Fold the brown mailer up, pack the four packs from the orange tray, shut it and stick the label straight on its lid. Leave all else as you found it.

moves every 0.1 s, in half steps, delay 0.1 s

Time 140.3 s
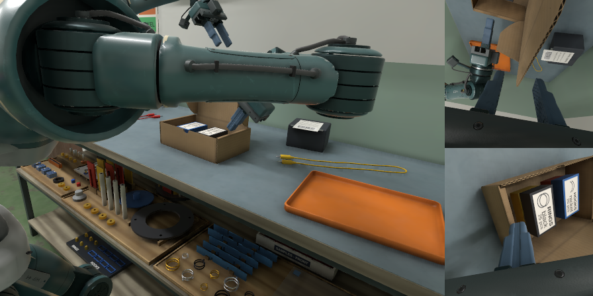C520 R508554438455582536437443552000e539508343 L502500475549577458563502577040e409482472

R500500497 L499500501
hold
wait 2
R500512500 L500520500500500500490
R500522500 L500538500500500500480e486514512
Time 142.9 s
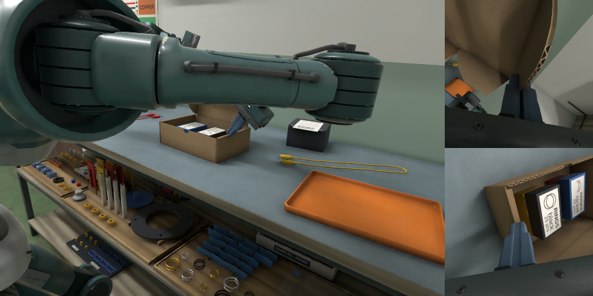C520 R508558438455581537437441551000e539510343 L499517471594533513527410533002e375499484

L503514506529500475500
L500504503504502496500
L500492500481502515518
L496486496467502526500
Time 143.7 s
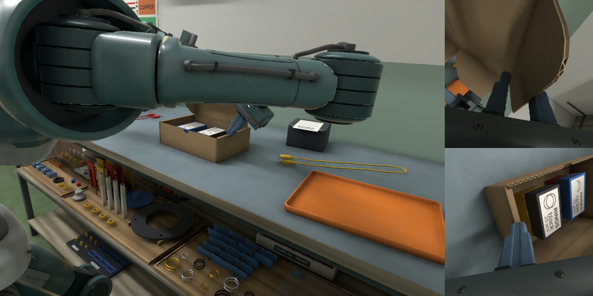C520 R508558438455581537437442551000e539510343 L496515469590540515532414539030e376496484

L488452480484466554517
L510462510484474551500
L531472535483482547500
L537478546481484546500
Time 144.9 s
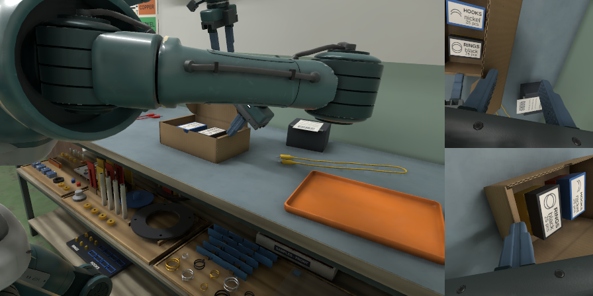C520 R508558438455581537437441551000e539510343 L502507476517597520562474574056e421474460

hold
L499504499
L490516488
L481530476e471500522
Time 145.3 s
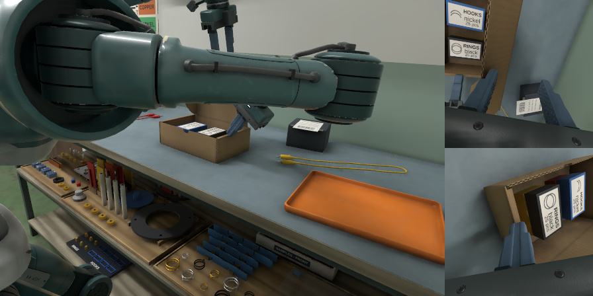C520 R508558438455581537437441551000e539510343 L502507476516597520561474574056e421474460

L472540465e463500528
L469546463e463504528
L474552467501500499500
L478558474
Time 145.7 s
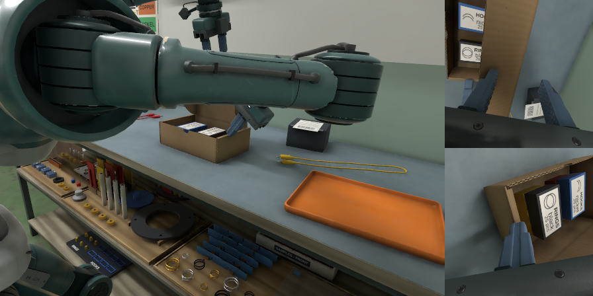C520 R508558438455581537437441551000e539510343 L497514469517596520561474575056e414475465

L482560478503500497500
L487560482504500498496
L496554493504500498500
L504546504503500497477
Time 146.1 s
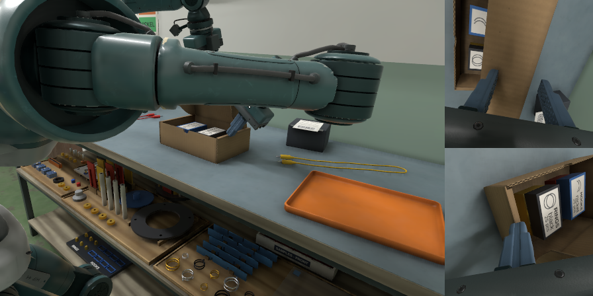C520 R508558438455581537437442551000e539510343 L492525463518596522561471574052e410478470

L510540512
L513532515500500500471
L515520517
L513510515499500501490
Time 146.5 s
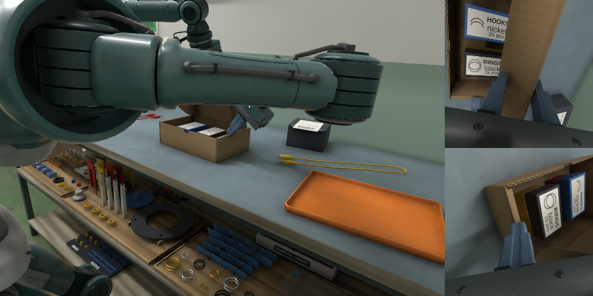C520 R508558438455581537437442551000e539510343 L493532465520595524560469574026e410481471

L513504515500500500491
L512502514500500500493
L507504510499502501493
L501506501500500500504e499494499
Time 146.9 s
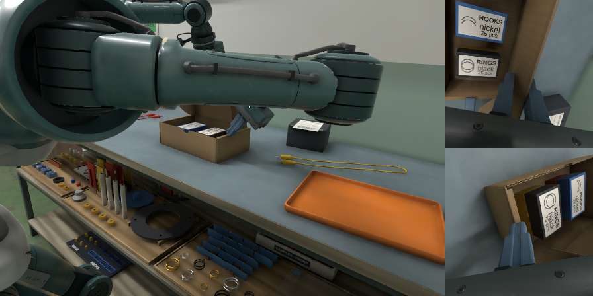C520 R508558438455581537437442551000e539510343 L495533467520595524560469574015e411482471

L485514483503500500500
L475522468504500498521
L471526464503500497500
L472528465503500497512
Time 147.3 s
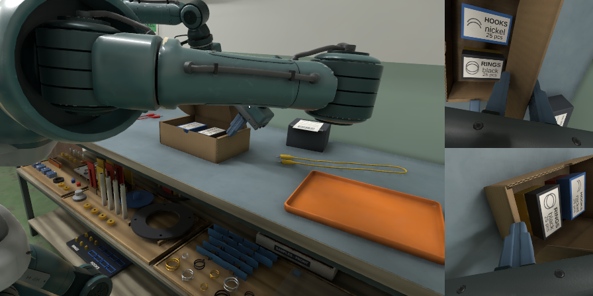C520 R508558438455581537437442551000e539510343 L492534464521595525560467573030e409481471

L475530468503500497500
L477532472503500497504
L481534476506500497500
L484534479507500496500e496498502
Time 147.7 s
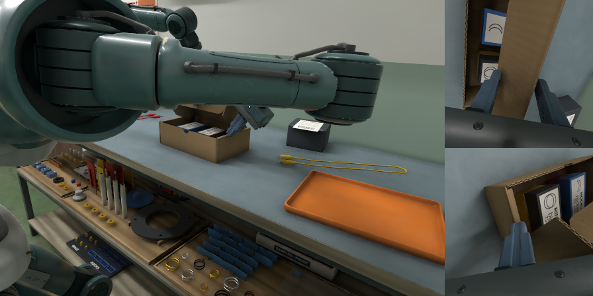C520 R508558438455581537437442551000e539510343 L487540457523593528559464572047e406482473

L487534485508500494500
L490532488508500494504
L493530490508500494500
L496528493508500494500
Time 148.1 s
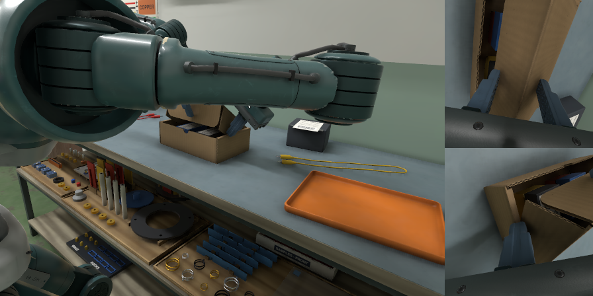C520 R508558438455581537437442551000e539510343 L483546453527590534557457570051e406482473

L497526494510500493500
L497526494507500493519
L494522492504500496500
L491518489500500500520
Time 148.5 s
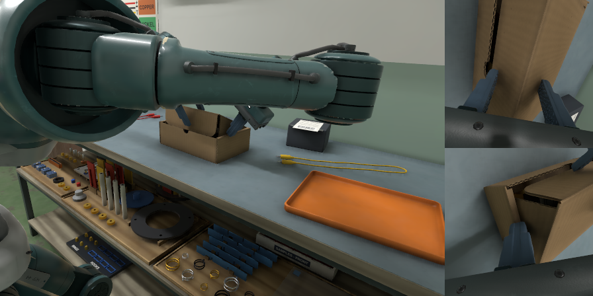C520 R508558438455581537437442551000e539510343 L482551451532586539554449567060e407484473

L490516488494502506500
L491516489489502509500
L490518488486500512500
L490522488485500513500
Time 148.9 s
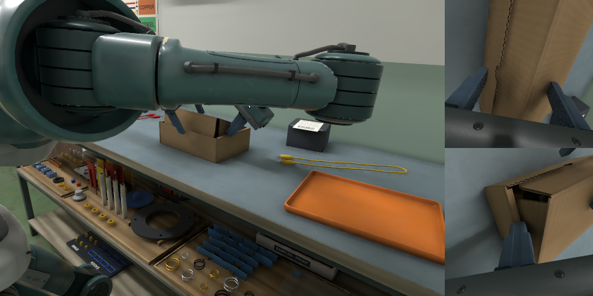C520 R508558438455581537437442551000e539510343 L480554449531588537556452567080e407485474

L490524488485500513500
L491524489483500512500
L494522492488500510500
L498520496490500507500
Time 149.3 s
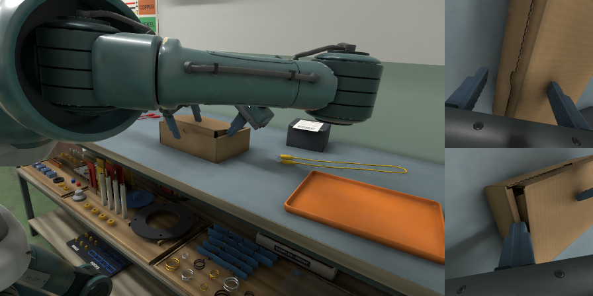C520 R508558438455581537437442551000e539510343 L478559446523593527560464572080e407488475

L499518499496500504500
L500516500
L500512500
hold
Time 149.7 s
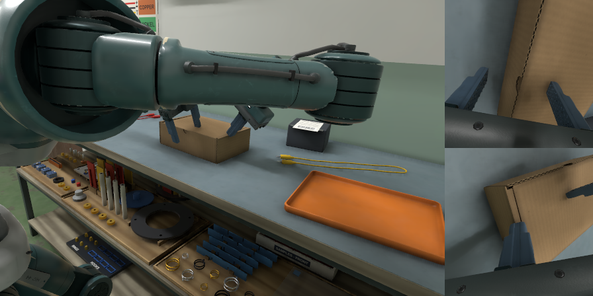C520 R508558438455581537437442551000e539510343 L477562445520595524561469573080e408491475

hold
R509466503499508499540 L496466516494484500460e486476500
R520418505499520499540 L488430533492468500460
R539406515503538500540 L483424547489452500460
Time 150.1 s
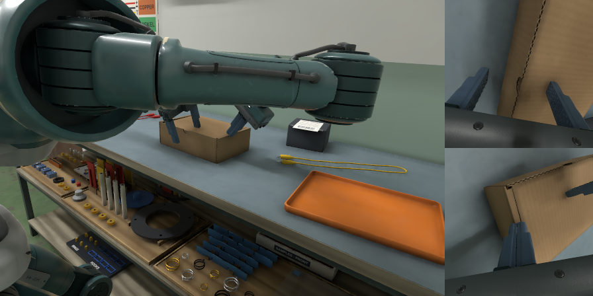C520 R509557438456582537438442553004e539509342 L477560446519595524558470576074e407489475

R556440520504554501540 L479446551487446499460
R569472524507562501540 L482464557487442499500
R570486525506564500539e500478483 L482468557487440499500
R569494524506562500500e498480487 L480472556487440499500e475490506
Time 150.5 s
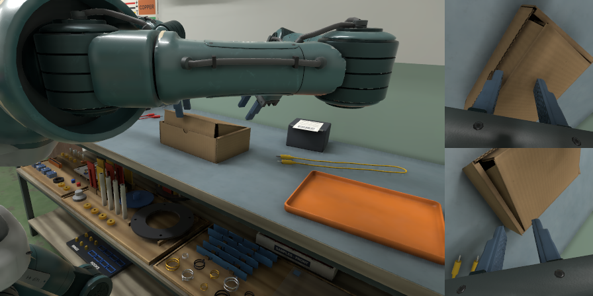C520 R519543441471580553460440569040e540503338 L473547457511597521526476594038e400485477

R571496524507564501500e498484493 L480472559487440499500e472490506
R571498518506564503500 L480474556487442499500e475494506
R571496518506564503500 L480472556487442499500e476496505
R568496518506564500500 L480472556487442499500e479496505
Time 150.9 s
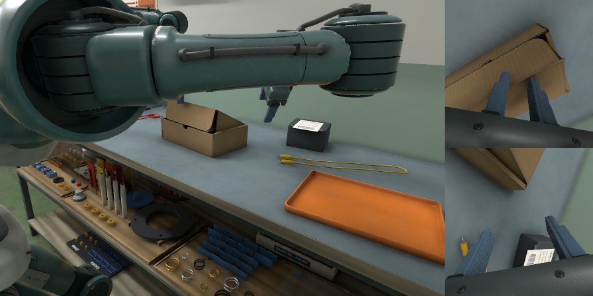C520 R534541446497578563494437577070e540500336 L469541468504599515484486598025e394483478

R568496515506562500500 L482474554487440499500e480496503
R560496513506554500500 L483474553487442499500e483498503
R548498510504544501500 L483472553487444499500e484496502
R528500508503528500500 L486476547489450497500
